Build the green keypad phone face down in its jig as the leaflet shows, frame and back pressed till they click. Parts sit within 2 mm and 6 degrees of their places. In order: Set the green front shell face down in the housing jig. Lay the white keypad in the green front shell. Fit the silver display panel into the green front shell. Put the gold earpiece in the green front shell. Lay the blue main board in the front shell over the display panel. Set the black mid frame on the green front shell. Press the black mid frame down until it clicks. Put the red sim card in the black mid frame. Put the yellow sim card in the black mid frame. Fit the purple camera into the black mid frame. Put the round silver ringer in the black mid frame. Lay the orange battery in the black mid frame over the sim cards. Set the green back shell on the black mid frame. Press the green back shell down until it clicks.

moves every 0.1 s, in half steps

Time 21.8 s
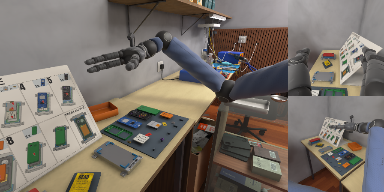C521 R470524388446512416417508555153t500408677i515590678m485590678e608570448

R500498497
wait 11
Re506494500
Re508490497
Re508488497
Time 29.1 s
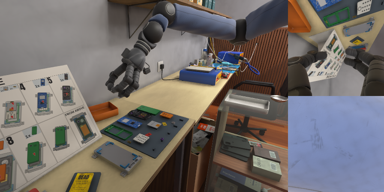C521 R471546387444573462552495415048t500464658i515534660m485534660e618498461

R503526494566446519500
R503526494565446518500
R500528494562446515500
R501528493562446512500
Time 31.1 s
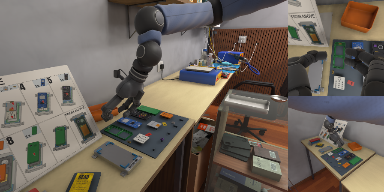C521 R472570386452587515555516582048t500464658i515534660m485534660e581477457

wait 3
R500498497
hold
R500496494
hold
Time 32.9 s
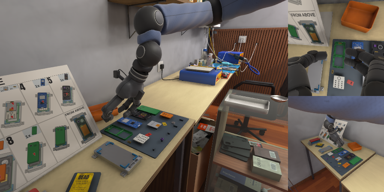C521 R472570386455588514554515583047t500464659i515534660m485534660e579476456

R497522503491500468500t500501500i500499500m500499500e445444483
R497540500490502461500e425428473
R494546500489502455500t500499500e417440463
R496546499488500457500e415456453
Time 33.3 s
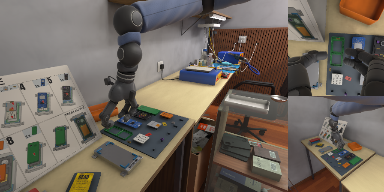C521 R472578386479598508557505582045t500466659i515533660m485533660e565464451

R496536499488500462500m500501500e428462457
R497524500491500471500i500501500e437462459
R499510499496500483500e462468474
R501504499e478478486
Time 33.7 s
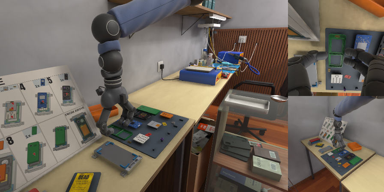C521 R472584387500600502558499582046t500465659i515533660m485533660e553455443

R501500499e491490495
hold
hold
hold
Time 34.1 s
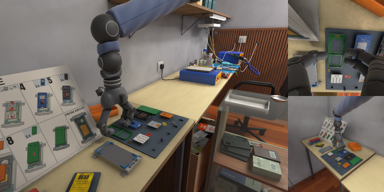C521 R472585386501600502558498582046t500465659i515534660m485534660e552454442

hold
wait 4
R500502497
R501506499
R501510499
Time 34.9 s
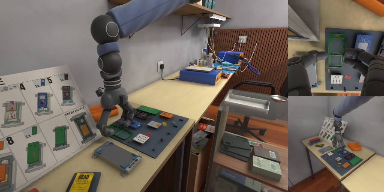C521 R472585386501600502558498582046t500465659i515534660m485534660e552454442

R501508499
R500506497
R500502497
hold
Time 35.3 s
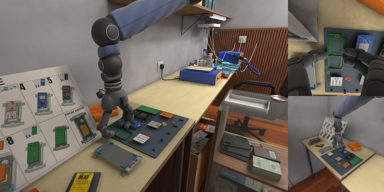C521 R473587387501600502558498582046t500465659i515534660m485534660e552455442

Rt500502500i500496500m500496500
Rt500503500i500495500m500495500
Rt500504500
Rt500503499i500499500m500499500
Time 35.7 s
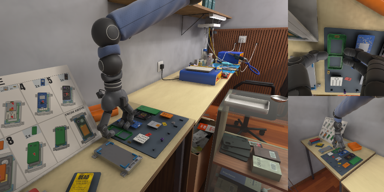C521 R473587387501600502558498582042t500467659i515531660m485531660e552455442

Rt500505498i500499499m500499499
hold
Ri500498499m500498499
Rt500504499i500497499m500497499
hold
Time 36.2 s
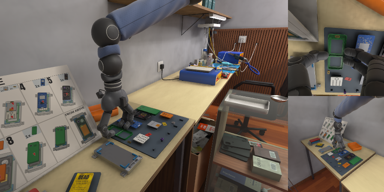C521 R473587387501600502558498582042t500468659i515532660m485532660e552455442

hold
R500492497
R500482497
R500464494
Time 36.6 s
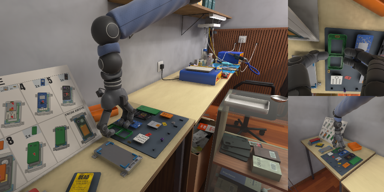C521 R473586387501600502558498582042t500468659i515532660m485532660e552454442

R504452487
R505446464
R508452434
R510466409e463482472
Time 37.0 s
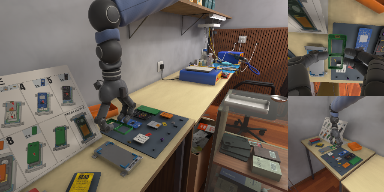C521 R474576380500600502558499582042t500468659i515532660m485532660e550449441

R513484396
R513498399
R512510409
R508520432e458486462
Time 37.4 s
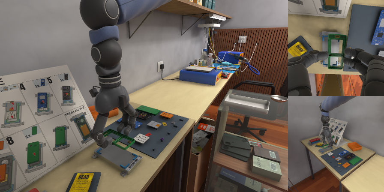C521 R476576358501600502558498582042t500468659i515532660m485532660e541449434

R506530454
R502528477
R504524490
R499512499
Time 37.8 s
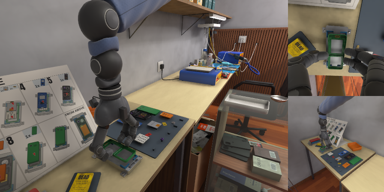C521 R477581353501600502558498582042t500468659i515532660m485532660e537449429

R500506500
R500502497
hold
R500498497
hold
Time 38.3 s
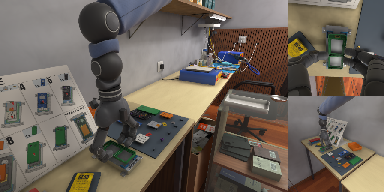C521 R477582354501600502558498582042t500468659i515532660m485532660e537450429

hold
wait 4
R500500497
R497504497
R496506496
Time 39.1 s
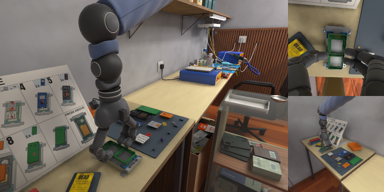C521 R477583354501600502558498582042t500468659i515532660m485532660e537451429

R496506496
R497506497
R500506497
hold
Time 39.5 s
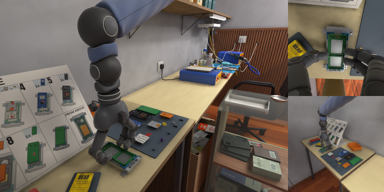C521 R476584353501600502558498582042t500468659i515532660m485532660e536452428

hold
hold
Rt500503499
Rt500501500i500499500m500499500
Rt500499500i500501500m500501500
Rt500498500i500502500m500502500
hold
Rt500498500
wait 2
R499492499501500501500
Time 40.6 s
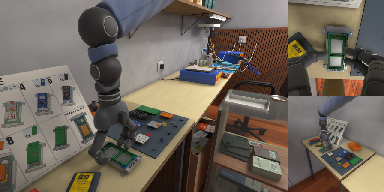C521 R476585353501600502558498582046t500465659i515534660m485534660e536452428

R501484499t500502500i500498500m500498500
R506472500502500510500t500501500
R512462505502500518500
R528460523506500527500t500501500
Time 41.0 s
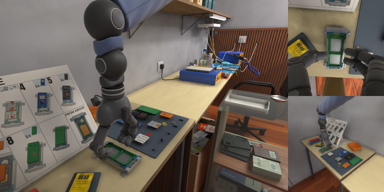C521 R477581354496600503558500582044t500466659i515532660m485532660e539448432

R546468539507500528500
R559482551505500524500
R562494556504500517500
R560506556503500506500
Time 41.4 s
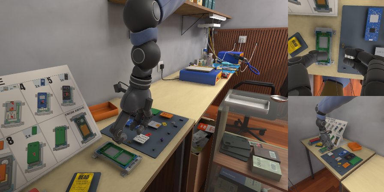C521 R488575365477597507557508582042t500467659i515532660m485532660e555445445

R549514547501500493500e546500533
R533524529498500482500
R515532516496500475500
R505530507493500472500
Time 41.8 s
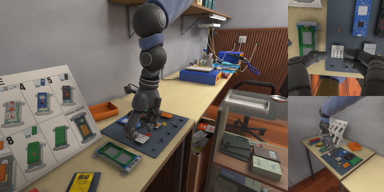C521 R495580372486599506557503582042t500467659i515532660m485532660e560446448

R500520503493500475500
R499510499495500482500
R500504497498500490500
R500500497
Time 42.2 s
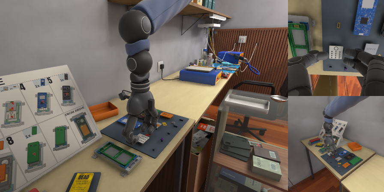C521 R496584373499600502558499582042t500467659i515532660m485532660e557448446

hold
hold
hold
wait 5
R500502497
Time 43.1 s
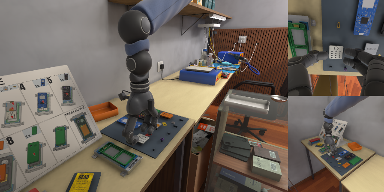C521 R496584373500600502557499582042t500467659i515532660m485532660e556448446

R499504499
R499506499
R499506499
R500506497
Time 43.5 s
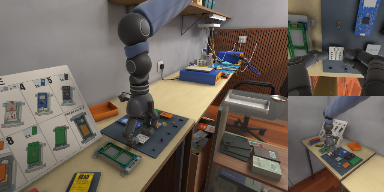C521 R496586373500600502557499582042t500467659i515532660m485532660e556449446

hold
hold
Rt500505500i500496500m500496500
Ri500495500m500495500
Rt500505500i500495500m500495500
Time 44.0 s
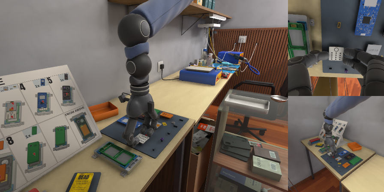C521 R496586373500600502557499582036t500471659i515529660m485529660e556450446

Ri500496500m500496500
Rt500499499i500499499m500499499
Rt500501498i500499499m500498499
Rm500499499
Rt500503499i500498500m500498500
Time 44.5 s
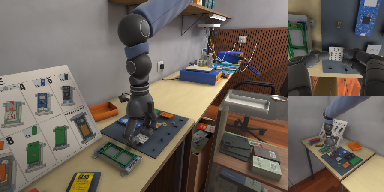C521 R496586373500600502558499582034t500471658i515527660m485527660e556450446

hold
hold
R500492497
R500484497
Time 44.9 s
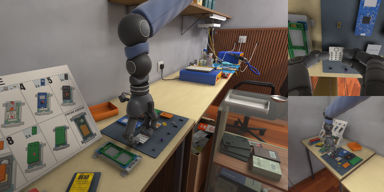C521 R496586373500600502557499582034t500471659i515527660m485527661e556450446

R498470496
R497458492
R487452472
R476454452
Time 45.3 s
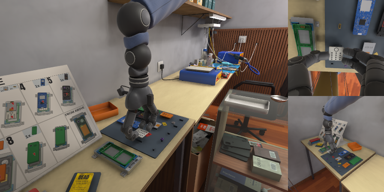C521 R495578371499600502558499582034t500471659i515527660m485527661e555445445

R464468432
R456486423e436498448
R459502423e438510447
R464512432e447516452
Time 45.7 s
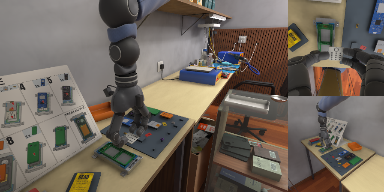C521 R486574356500600502557499582034t500471659i515527660m485527661e543444435

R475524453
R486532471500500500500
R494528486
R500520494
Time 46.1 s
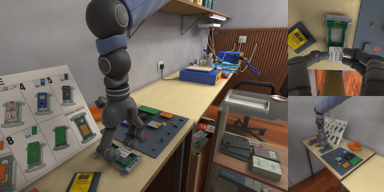C521 R483580349501600502558498582034t500471659i515527660m485527661e536449429

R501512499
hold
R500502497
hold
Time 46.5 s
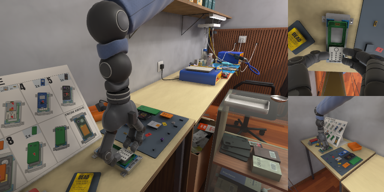C521 R483582349500600502558498582034t500471659i515527660m485527661e536450429

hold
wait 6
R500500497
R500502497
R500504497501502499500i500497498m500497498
